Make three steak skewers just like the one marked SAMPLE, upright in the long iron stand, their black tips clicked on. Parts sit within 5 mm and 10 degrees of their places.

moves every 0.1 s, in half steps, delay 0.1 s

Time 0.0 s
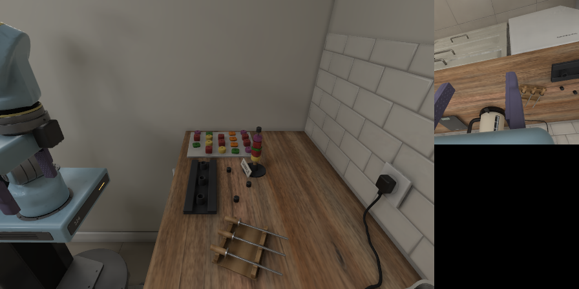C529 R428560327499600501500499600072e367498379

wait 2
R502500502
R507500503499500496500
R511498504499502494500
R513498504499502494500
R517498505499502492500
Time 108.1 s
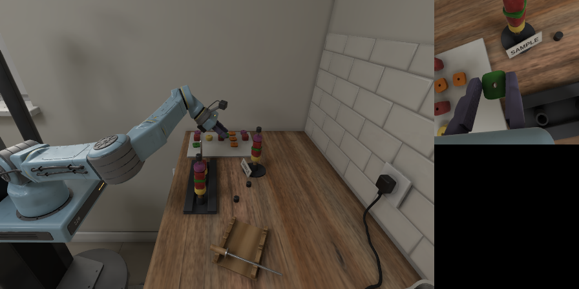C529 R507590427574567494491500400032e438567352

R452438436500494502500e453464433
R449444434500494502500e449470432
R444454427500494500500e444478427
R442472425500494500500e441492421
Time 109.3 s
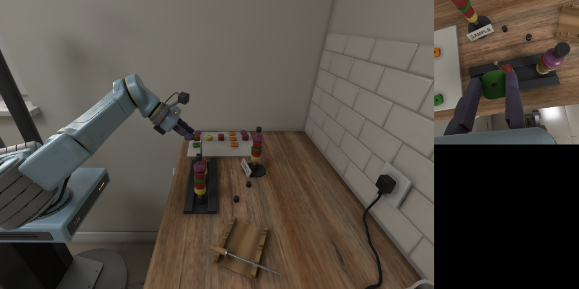C529 R482576395574567501501500400032e414564321

R512502500
R526504499
R535504500e520520511
R536506500e523522512
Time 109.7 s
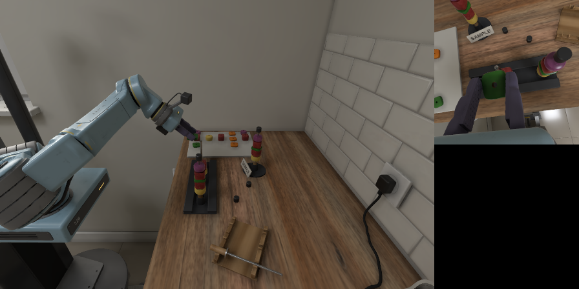C529 R486577395574567501501501400032e417566323

R526510499e516520507
R510516500
R502522500
R500530500
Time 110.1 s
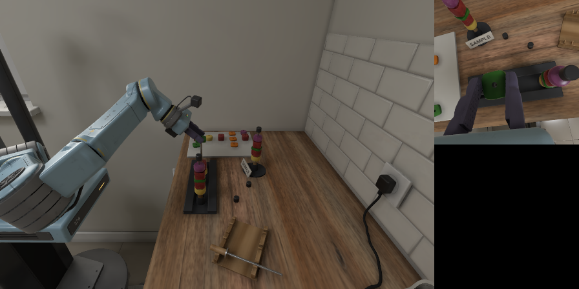C529 R490579395574567501501501400032e419570323

R500548500e507538493
R500564500e509550492
R502566500e507548493
R500558500e505540495
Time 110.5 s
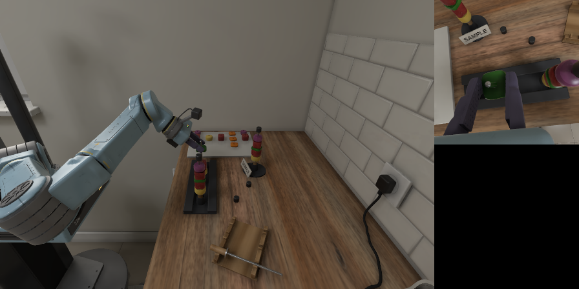C529 R490591395574567501501501400032e421579322

R498540500e504530497
R498526500e502520498
R500510500e502508502
hold
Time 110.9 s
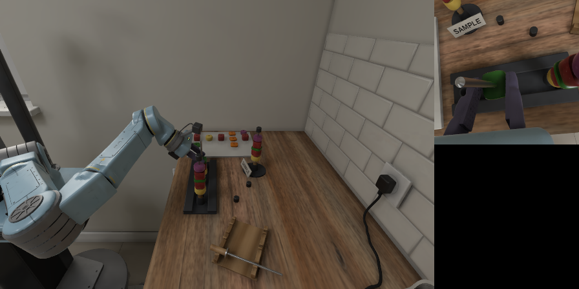C529 R490598395574567501501501400032e421584321

hold
hold
R500502500500500500512
hold
hold
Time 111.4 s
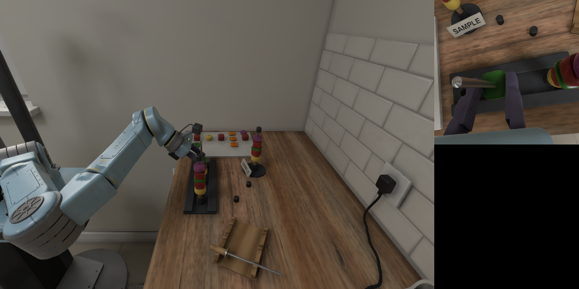C529 R490599395574567501501501400036e421584321

hold
R493496497
R482492493
R466486494
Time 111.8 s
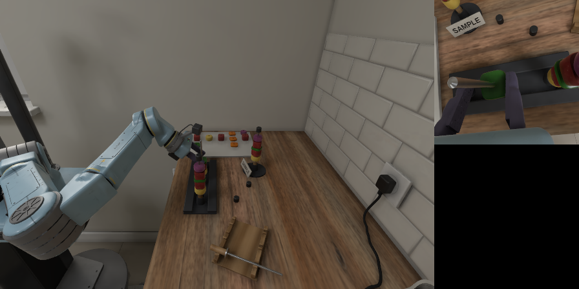C529 R489598395574567501501501400044e420582320

R453480500e479468487
R453480512500500500496e487464498
R470488528e505468515
R493500552e527470536
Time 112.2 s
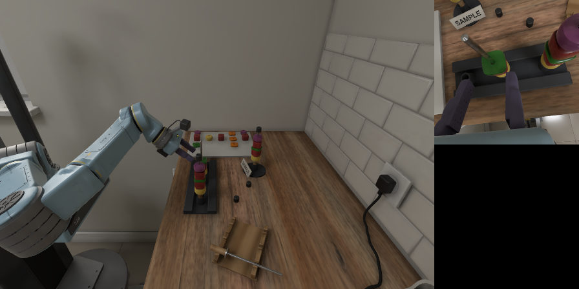C529 R480594396575567501501501400041e417575320

R510510577e547472561
R517512596e559474579
R521514604e561478591
R521514606e560486597
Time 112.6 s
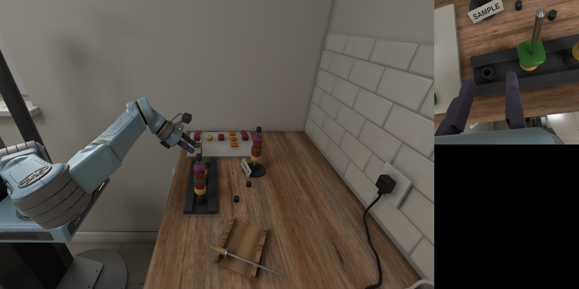C529 R482596414574567501501501400040e429570336

R521516608e555490600
R523516606e549498601
R525516607e545506602
R535516601e540518598
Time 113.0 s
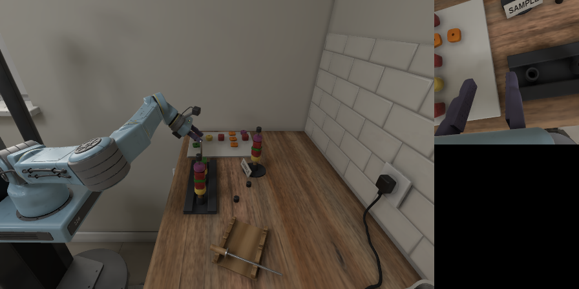C529 R488600437574567501501500400040e441569358

R550516595e535528595
R566520582e530538586
R578518571e525546581
R588520561500498500500e520548578
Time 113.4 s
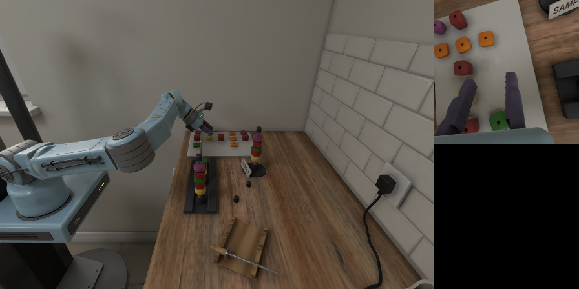C529 R500604457574567501501500400040e448576378

R595518552e513544573
R592516546e510540576
R587516543e506534578
R571514536
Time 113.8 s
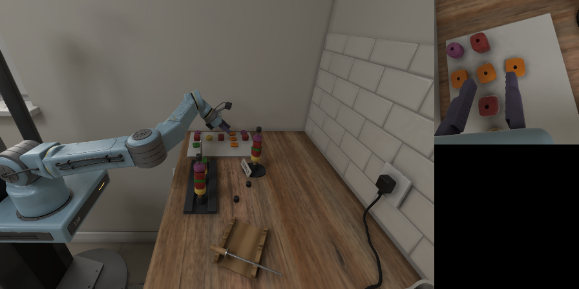C529 R520607469574567501501500400040e450585396

R549510522
R526504510
R511500502
hold
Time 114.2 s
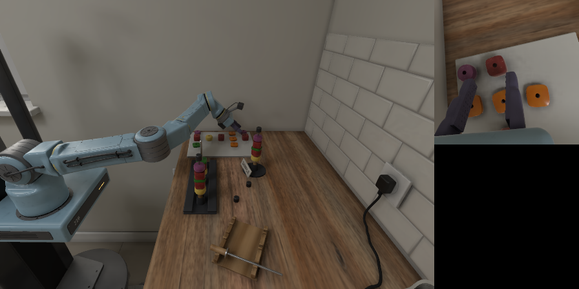C529 R529609474574567501501500400040e450586403

hold
hold
hold
R510504498
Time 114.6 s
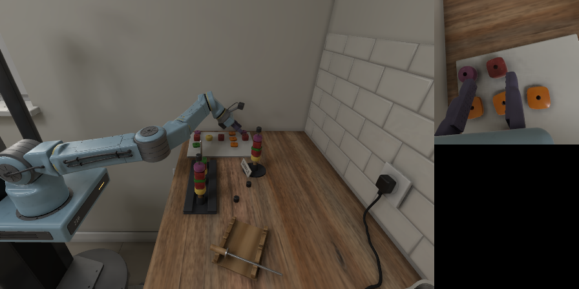C529 R529609473574567502502500400040e450586402

R520510498
R531518501
R533524500
R523532502
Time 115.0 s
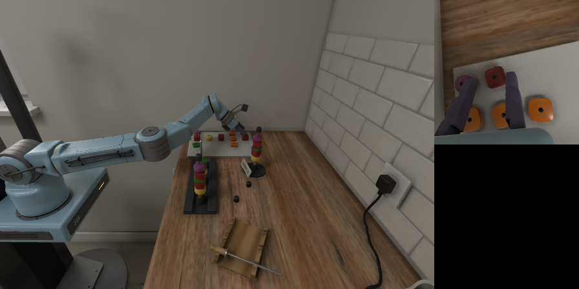C529 R535613473574567502502501400040e450588406

R513536502
R503532506
R499522506e501518506
R499510504
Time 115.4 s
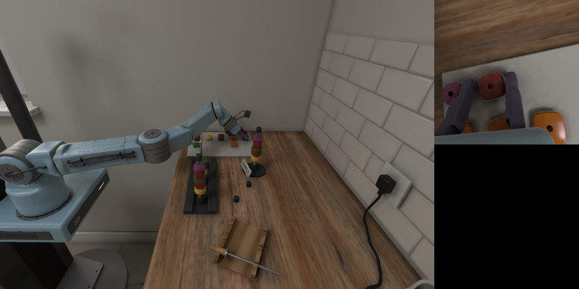C529 R536619474574567502502500400040e450592408

R500504502500502500500
hold
R500500500500500500486
hold
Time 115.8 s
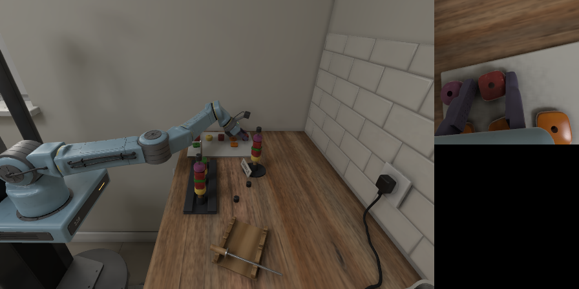C529 R536620475574567501501500400039e450593408

hold
hold
R500500500500500500494
hold
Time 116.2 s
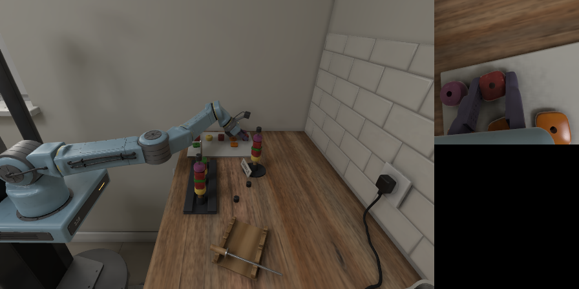C529 R536620474574567501501500400028e450592408

hold
R500488500
R500474500
R498456498500500500506
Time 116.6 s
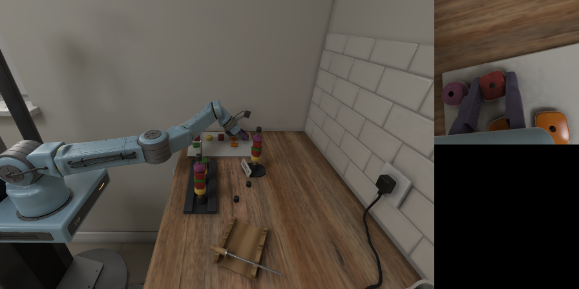C529 R536617474574567501501501400028e450591408

R495446493
R486450476
R474460460e506482442
R461460442500502500500e506482422
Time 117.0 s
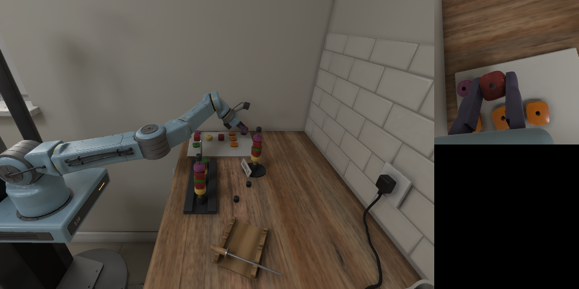C529 R533606470575567501501500400028e450585401

R453458429e501474406
R447456420e494464399
R447454418500502502500e489462406
R447454420500504502500e482460410
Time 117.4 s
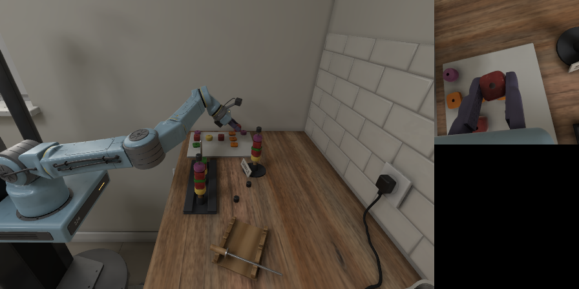C529 R522597453575567500500500400028e449578380

R447454420e476458411
R445454420e473462416
R445454420500502502500e467460417
R445456420e461456420
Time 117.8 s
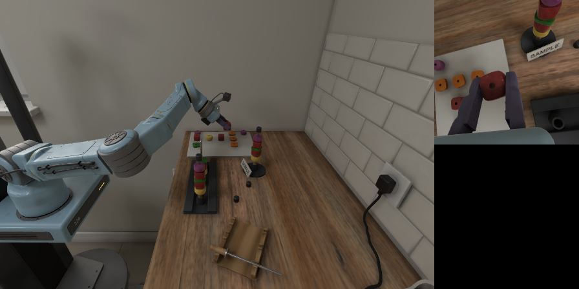C529 R510587436574567499499500400028e442570361

R445456419500504500500e455458421
R445462419e451464421
R444466415e447470420
R444472413500502500500e443476419
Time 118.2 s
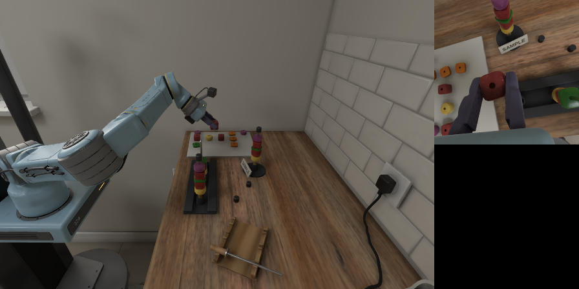C529 R497578418575567498497500400028e431562343

R442480413e439484420
R445490419500502502500e440492425
R450496428e444496437
R464498448500502500500e459500454
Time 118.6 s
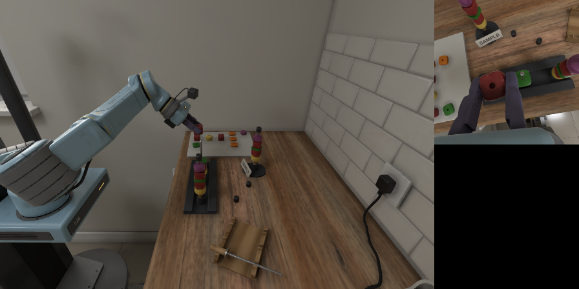C529 R485576400574567497496500400028e418560327

R478500469500502500500
R491502485
hold
hold
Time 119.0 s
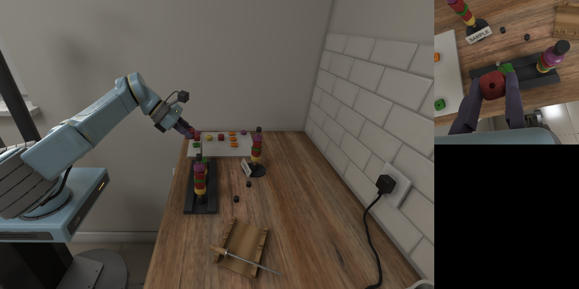C529 R482576396574567497495500400028e415560323

hold
R512500500
R524502498
R534504498e518520509
R536506498e522526510
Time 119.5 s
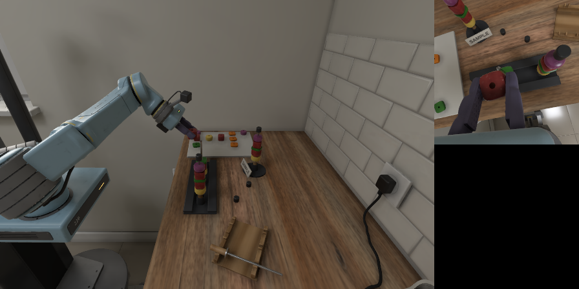C529 R486576396574567497495500400028e417562324

R526510497
R512514498
R502520502
R500526502
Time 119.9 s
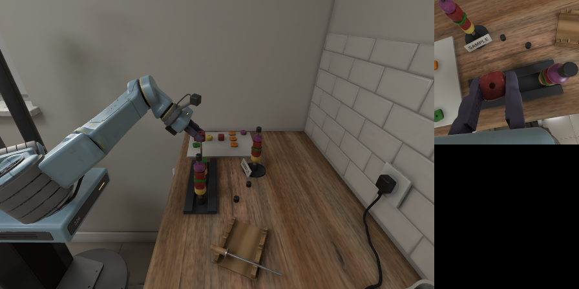C529 R490578395574567497495500400028e419566325

R500540500e507530495
R500556500e511544494
R500560500e509544492
R500552500e507538495
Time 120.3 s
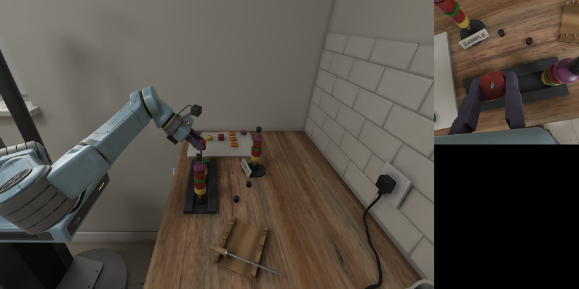C529 R490588396574567497495500400028e421574323

R500538500e506528497
R500524500
hold
R500504500
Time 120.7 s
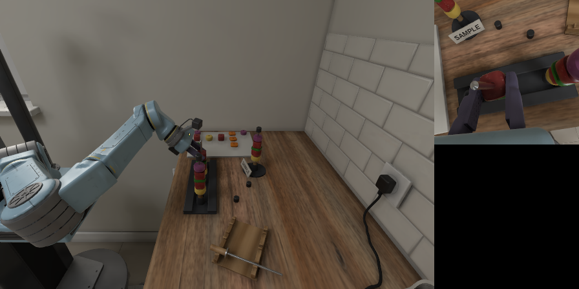C529 R490596396574567497495500400028e421578323

hold
hold
R500500500500500500512
hold
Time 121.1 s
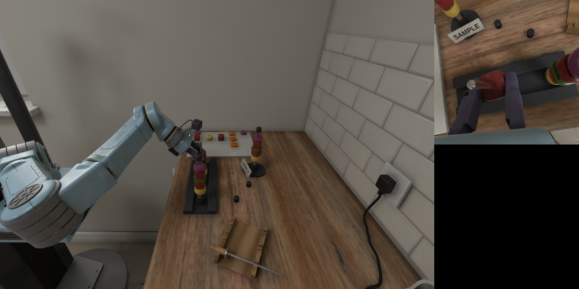C529 R490596396574567497495500400030e421578323

hold
hold
R498500498
R489496496
R477490494
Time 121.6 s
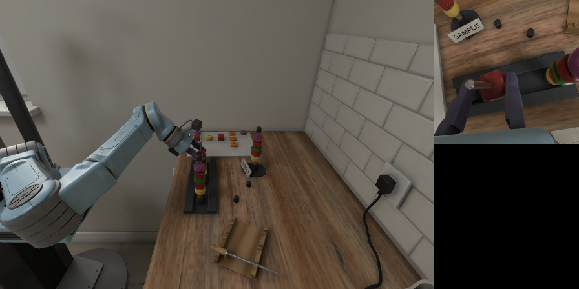C529 R490596395574567497495500400040e421577322

R461482499e480470489
R452476505e481464493
R464474517500498500500
R489474528500496500500
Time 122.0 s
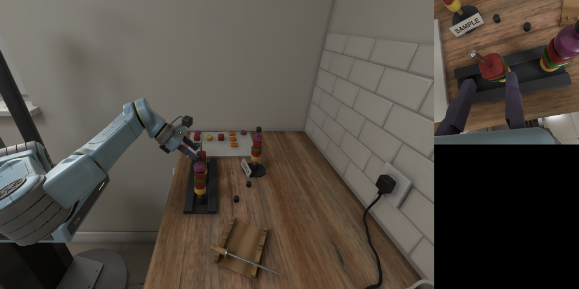C529 R481591396575567497495500400040e417570321

R515472548500492502500e525476538
R534468567500490502500e544488553
R547472581500488500500e555498567
R550480588500486498500e558508573
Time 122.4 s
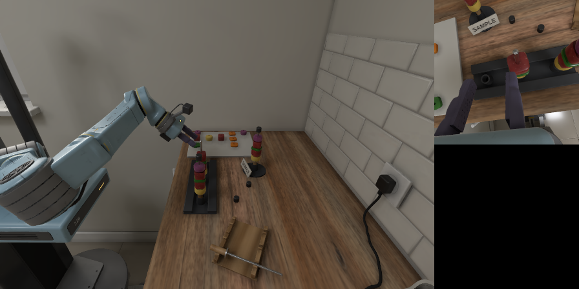C529 R486585408574567502502501400040e426567332

R553492592500484500500e557514577
R553506590500484500500e555526578
R553522590500486500500e552540576
R552532588500486498500e548548575
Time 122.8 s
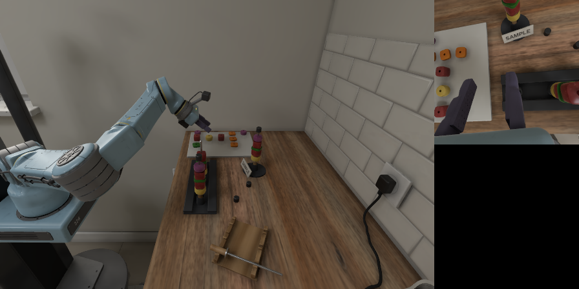C529 R497584428573567510513500401040e438572349

R550538588500486498500e544552577
R550540586500486500500e538552576
R550542586500484500500e532548578
R550542586500484498500e526546579
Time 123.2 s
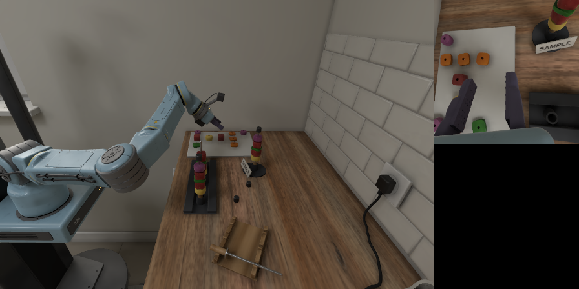C529 R509592447572567517523500403040e447582366

R550540586502486498500e523542583
R550540588502486500500e518538586
R552540586500486500500e512532589
R550540585500486498500e508530590
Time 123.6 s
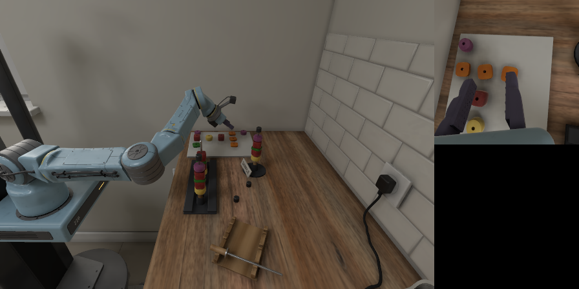C529 R520601466569567525533500406040e451590385

R545536579500486498500e500524581
R539532568502488498500e500518577
R529524550502492500500e496516560
R517514529500494500500e497506537
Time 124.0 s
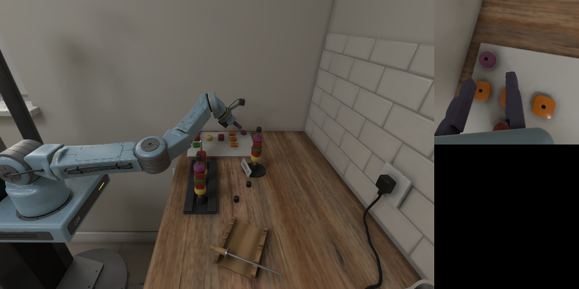C529 R529608483567567531542500409040e451594402

R508506513
R505502503
hold
hold
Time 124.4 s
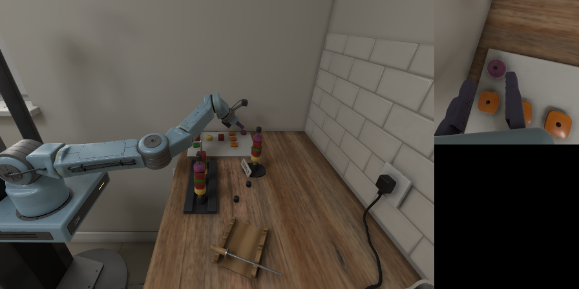C529 R531609485567567532544500410040e450594404

R507504503
R518508507
R527516513
R529522515
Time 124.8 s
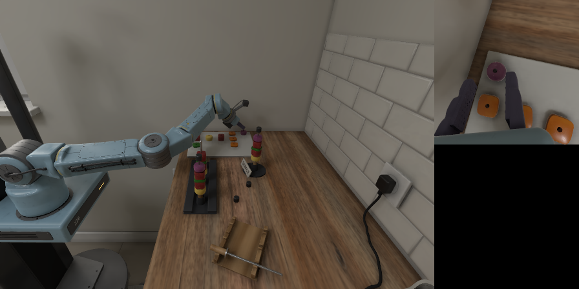C529 R534611486567567532543500410040e450594408

R521532513
R509536506
R501530504
R497522507
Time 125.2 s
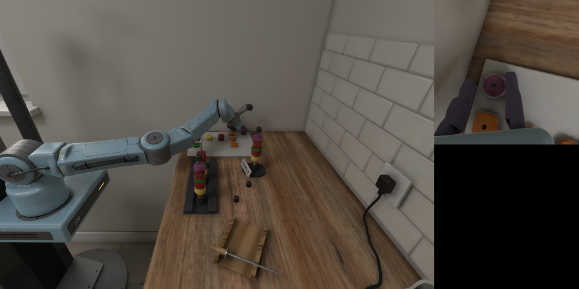C529 R538617488567567532543500410040e449597412

R499512504
hold
hold
R500500500500500500484
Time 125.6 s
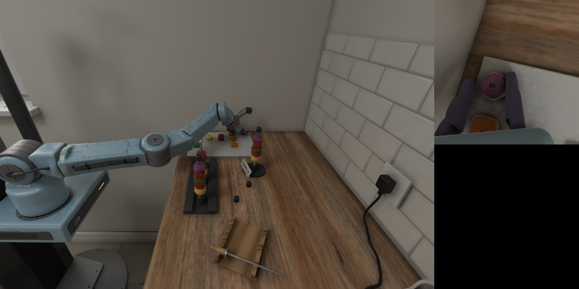C529 R537620489567567532544500410040e449598412

hold
hold
hold
hold
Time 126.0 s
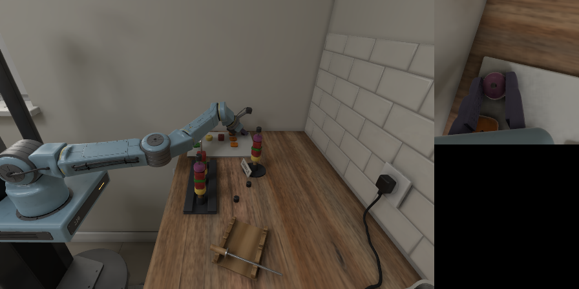C529 R537620489567567532543500410028e449598412

hold
R500486500500500500495
R500472498
R497456496
R495448493e499478494
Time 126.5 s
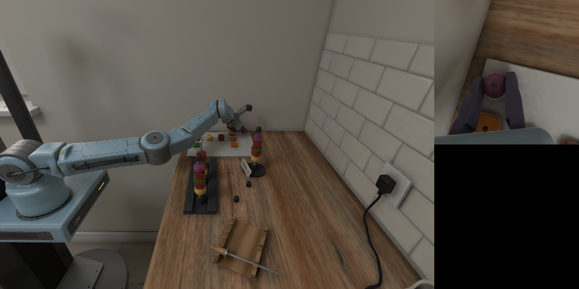C529 R537614489567567532544500410027e449595412

R486452478500504500500
R478464459500506500500
R469466439500508500500
R458462424500510500500e507490401
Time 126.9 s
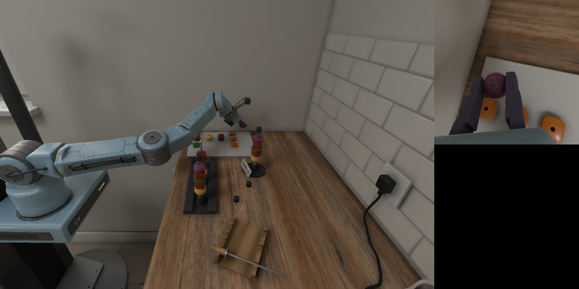C529 R532605481568567530540500408027e450591401

R450458415500512500500e502486398
R450460414500512502500e497480405
R452460413500512502500e492474408
R452458413500512500500e486466411
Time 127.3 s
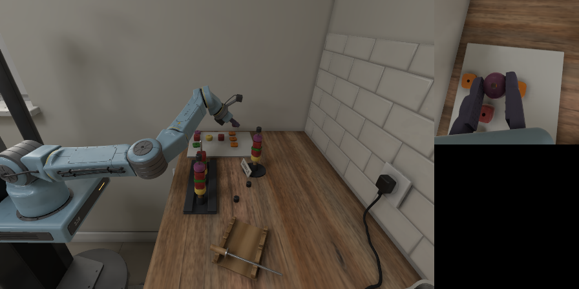C529 R523597464570567525533500406027e450589385

R450458414500512500500e483464418
R450460414500512502500e477462417
R452460413500512502500e474460423
R452460413498512500500e468458422
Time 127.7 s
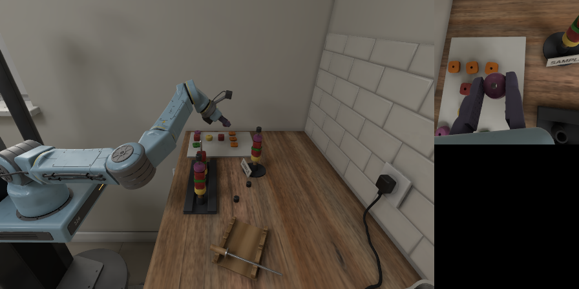C529 R510587443572567518524500403027e445579361

R450460412500512500500e462454424
R450462412500514502500e456456423
R447466410500514502500e452460423
R447472410500512500500e445462422
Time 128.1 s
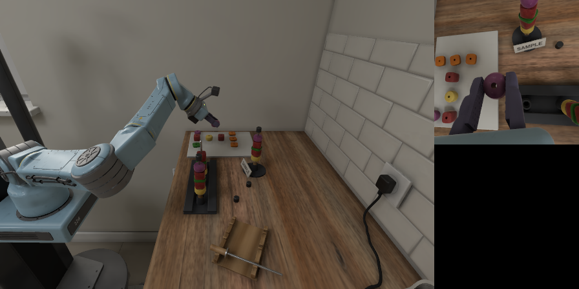C529 R499579424574567511514500401027e435570344

R447480408500512500500e441468423
R447486408500514502500e438474424
R452494413500512502500e441484431
R458498422500510502500e444492439
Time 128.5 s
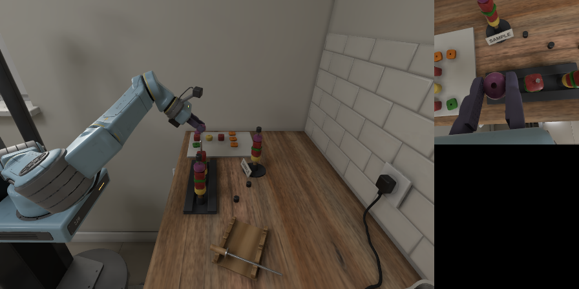C529 R487576404574567504505500400027e422565328

R470500444500508500500e458494459
R480500467500506500500e473496474
R491500485
hold
